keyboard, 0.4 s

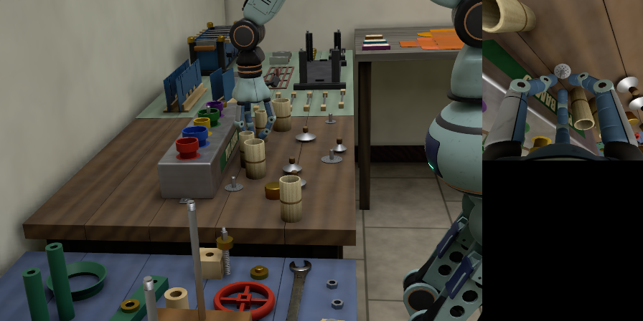R 1 494 1498, 0 100 0, 27 0 -96, 21, tips 0 -18 146, 16 9 146, -16 9 147. Base. Camera 1352, -2 35 94, 100 6 0

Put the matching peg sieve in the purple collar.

> f26
